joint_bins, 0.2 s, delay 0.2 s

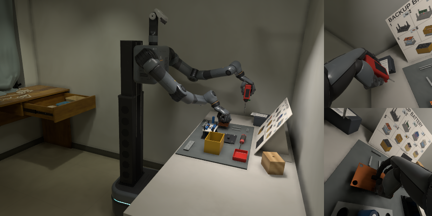R joints 47 -3 -75 60 3 -78 101, 561 131 40, 6 0 -100, 95 -31 6, 0, tips 16 35 107, 25 56 109, 6 45 64, -13 42 57. L joints 37 41 -25 91 28 -77 40, 694 284 244, 2 2 -100, -99 -16 -2, 36, tips 13 -21 123, 26 -72 125, 6 -74 125, -14 -67 121. Torso joints 690. Base. Camera 654 -1564 613, -31 91 -28, 94 33 3

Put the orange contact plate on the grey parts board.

129 127 126 125 130 130 130 0 128 128 128 128 128 128 128 128 128 128 128 128 128 128 128 127 128 128 128 55 128 128 128 128 128 128 128 128 128 128 128 128 129 128 128 128
